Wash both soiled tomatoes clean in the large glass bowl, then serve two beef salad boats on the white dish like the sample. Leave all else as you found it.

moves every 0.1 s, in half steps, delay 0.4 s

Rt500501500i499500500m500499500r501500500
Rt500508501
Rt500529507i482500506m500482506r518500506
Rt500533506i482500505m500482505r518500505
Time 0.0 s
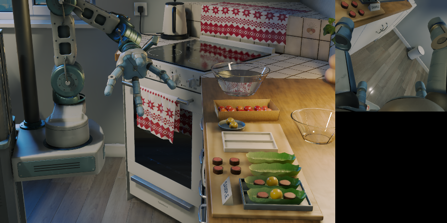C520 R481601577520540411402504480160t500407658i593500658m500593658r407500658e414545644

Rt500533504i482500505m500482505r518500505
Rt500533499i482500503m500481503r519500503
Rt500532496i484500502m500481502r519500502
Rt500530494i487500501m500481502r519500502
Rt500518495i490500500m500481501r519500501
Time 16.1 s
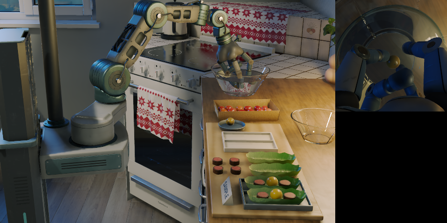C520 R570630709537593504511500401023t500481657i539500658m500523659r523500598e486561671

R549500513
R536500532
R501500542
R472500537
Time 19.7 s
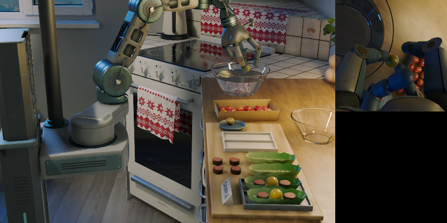C520 R572610672535593492473501404023t500481657i539500658m500523659r523500598e482553659

R502520392499536503500
R504522391499536503500
R504522393501534502500
R502522394501534502500e527510474
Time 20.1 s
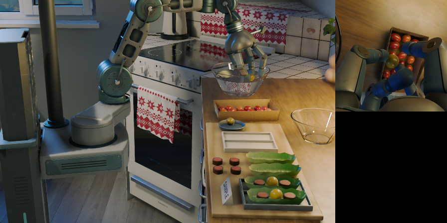C520 R573612648531594483449501414023t500481657i539500658m500523659r523500598e483552652

R502524394501534502500
R502532398501530502500
R502542404500524500500
R500556430500512500500
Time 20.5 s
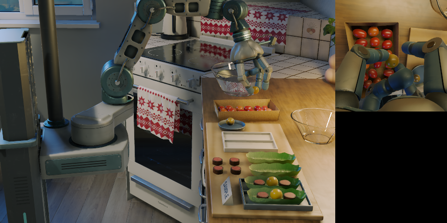C520 R574617625524594476428501431023t500481657i539500658m500523659r523500598e489553646

R499562460
R501554483
R501540496
R501520502
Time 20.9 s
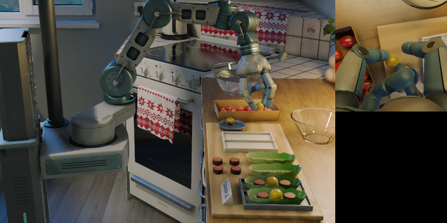C520 R574626605518595473417500444023t500481657i539500658m500523659r523500598e494555640

hold
R500500500
hold
Rt500497500m500501500
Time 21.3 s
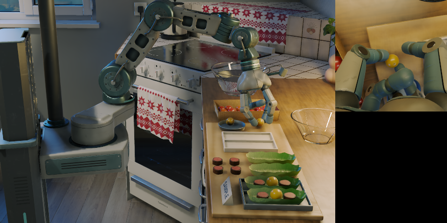C520 R574635603518595473417500444023t500481657i539500658m500523659r523500598e495557638

Rt500495500m500501500
Rm500499500
Rt500498500m500499500
Rm500501499
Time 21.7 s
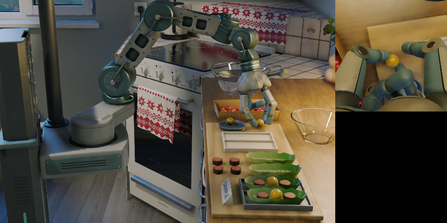C520 R574635603519595473417500444024t500481657i539500658m500523659r523500598e495557638

Rt500501501m500503500
hold
Rm500503500
hold
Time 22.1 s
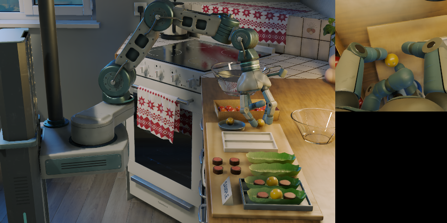C520 R574635603519595473417500444027t500477657i539500658m500523659r523500598e495557638

hold
R500476500500502500500m500500499
R498450501500506500500
R486436503500516500500
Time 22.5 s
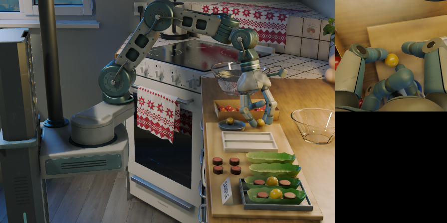C520 R574635603519595473417500444030t500478658i539500658m500527659r523500598e495557638

R475438506501526502500
R455456511501532502500
R437480515503532501500
R427496516501532502500
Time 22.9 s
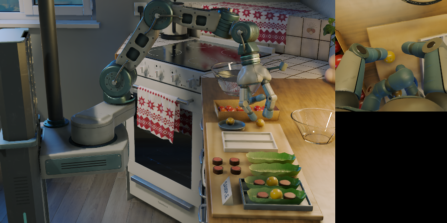C520 R573627603517594472414500448030t500478658i539500658m500526658r523500598e494555639

R429502513501532502500
R441506512501526502500
R453504510501518502500
R472502505
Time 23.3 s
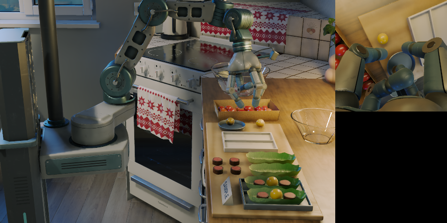C520 R563620605511595471406501467030t500478658i539500658m500526658r523500598e490553641

hold
hold
hold
R501518491500508500500
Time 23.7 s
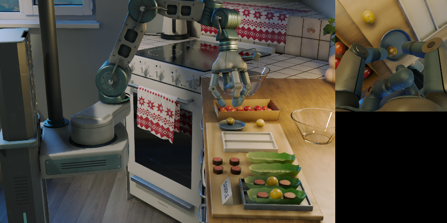C520 R550621608506595469401500483030t500478658i539500658m500526658r523500598e481551644

R504538482500516500500
R506548479500516500500
R505546484500510500500
R501538491e508516497
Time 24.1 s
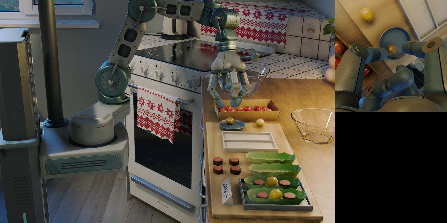C520 R550622607505595469401500485030t500478658i539500658m500526658r523500598e482551644

R501530497500502500500
R500516500
hold
hold
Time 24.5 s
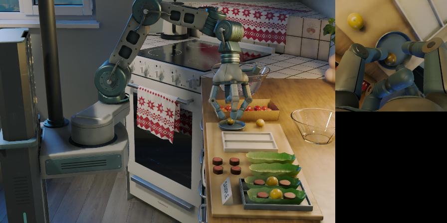C520 R551632604502595469400499493030t500478658i539500658m500526658r523500598e485554643

hold
Rt500504500m500497500
hold
Rt500504500
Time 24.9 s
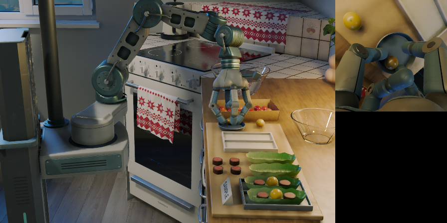C520 R551634604502595469400500494029t500478658i539500658m500526658r523500598e486555643

Rm500497500
Rt500502499
Rt500503499
Rt500504499m500498500
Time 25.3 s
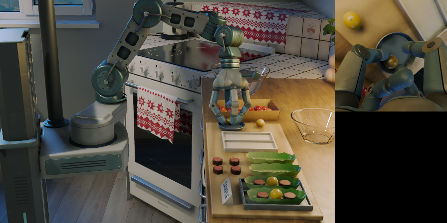C520 R551634604502595469400500494024t500481658i539500658m500524658r523500598e486555643

hold
Rt500503499
R500500500
hold
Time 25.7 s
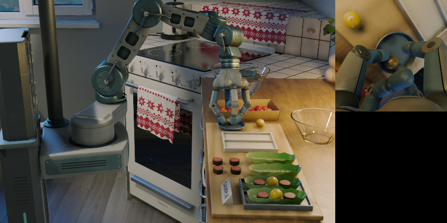C520 R551634604502595469400500494023t500482658i539500658m500524659r523500598e486555643

hold
R500470500500496500500
R501440504500490500500
R504426518499480498500
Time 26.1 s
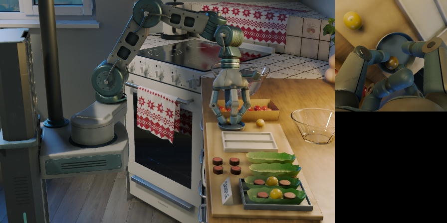C520 R551634604502595469400500494022t500483657i539500658m500525659r523500598e486555643

R506428536499468498500
R508444556497464499500
R513462570497462499500
R517476581500462500500
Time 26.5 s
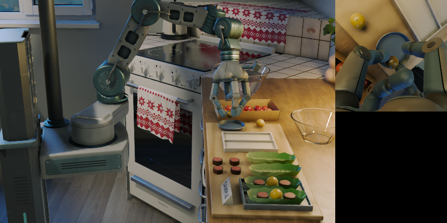C520 R552624605505595469401500486023t500484657i539500658m500525659r523500598e483552643

R517484583500464500500
R517490583499464498500
R518490585499462498500
R515488583499462498500
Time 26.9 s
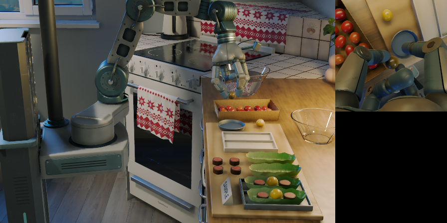C520 R554615620514595471409501459023t500484657i539500658m500525659r523500598e478550648

R516490585499462498500
R518490585499462498500
R517488583499464498500
R517490583499464498500
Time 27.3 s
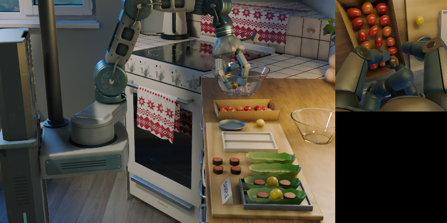C520 R558613636522594474421501438023t500484657i539500658m500525659r523500598e476550651

R517492583499462498500
R517494583499462498500
R518496585499462498500
R518498585499462498500
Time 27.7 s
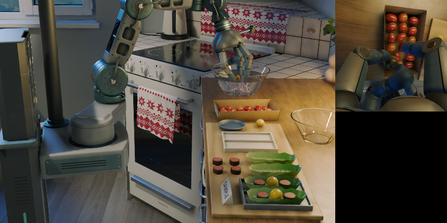C520 R562610656530594481444501417023t500484657i539500658m500525659r523500598e475550656

R518500585499462498500
R517500583499462498500
R517502583501462497500e516516522
R517502583502464499500
